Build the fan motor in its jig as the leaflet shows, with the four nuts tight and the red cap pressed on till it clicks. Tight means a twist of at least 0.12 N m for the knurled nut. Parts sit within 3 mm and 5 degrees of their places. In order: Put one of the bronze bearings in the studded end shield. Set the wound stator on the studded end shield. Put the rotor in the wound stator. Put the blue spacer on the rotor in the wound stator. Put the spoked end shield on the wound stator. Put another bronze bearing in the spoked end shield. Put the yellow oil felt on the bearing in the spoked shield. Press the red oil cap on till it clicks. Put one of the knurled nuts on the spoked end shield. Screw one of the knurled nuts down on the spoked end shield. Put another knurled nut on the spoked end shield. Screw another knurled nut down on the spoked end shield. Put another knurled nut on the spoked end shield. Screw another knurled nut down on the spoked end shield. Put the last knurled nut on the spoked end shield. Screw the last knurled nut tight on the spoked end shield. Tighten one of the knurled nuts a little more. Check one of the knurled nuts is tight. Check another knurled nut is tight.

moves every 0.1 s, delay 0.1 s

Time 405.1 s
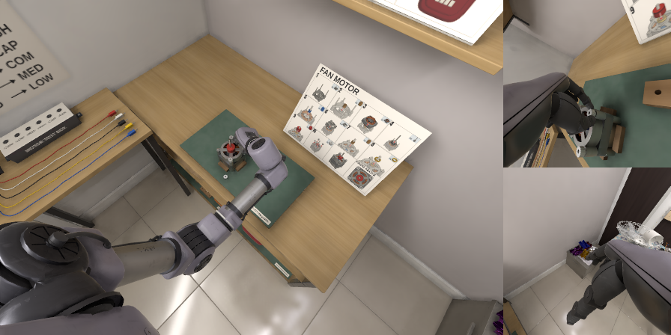C563 R609646216512594532594500465096t515488623i526605624m505606625r484606622l460602603e531653168 L494682362464593510508513401002t514465624i521441625m505455563r488457555l472460551e465648268 E543563

L500500500t501497499i500503499r500501500
Lt500501500i500500499
Li500499500
Lt500501500
Lt500501500i500499500
Lt500503500i500498500
hold
Li500498500m500501503r500501502l500501502
Lm500501506r500501505l500501504
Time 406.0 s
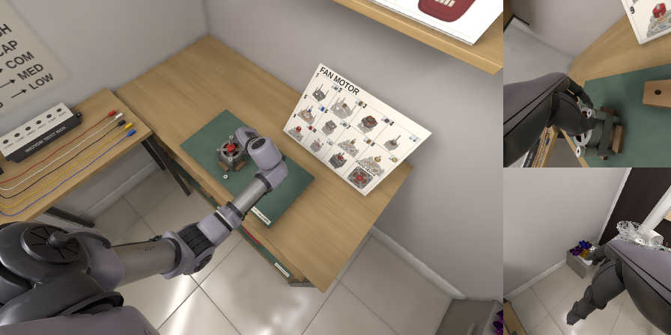C563 R609646216512594532594500465096t515488623i526605624m505606625r484606622l460602603e531653168 L494682362464593509508513401009t514470624i522437626m505455563r488458556l472460552e464648268 E543563

L500500500500498500500t501501500i500499500m500502507r500500507l500501504
L500500501500483500500i500499500m500500506r500501506l500501505
L500500502500470500500t501499500i500502500m500500506r500501506l500501505
L502499502500477500500t500496500i499505500
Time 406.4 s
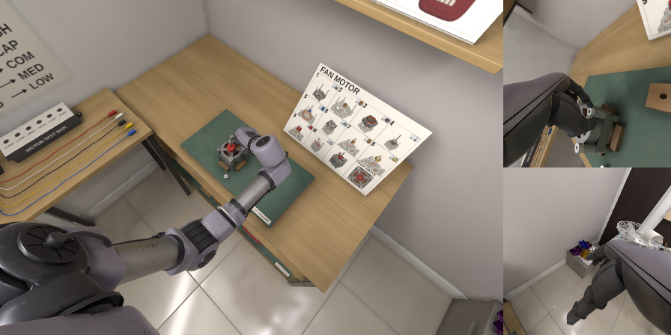C563 R609646215512594532594500465096t515488623i526605624m505606625r484606622l460602603e531653168 L494682362463593501530513406009t515470624i522436626m505457572r489460564l473462558e470645273 E543563

hold
Li500505500
L499500499t500497501i500501500
Lt500497500
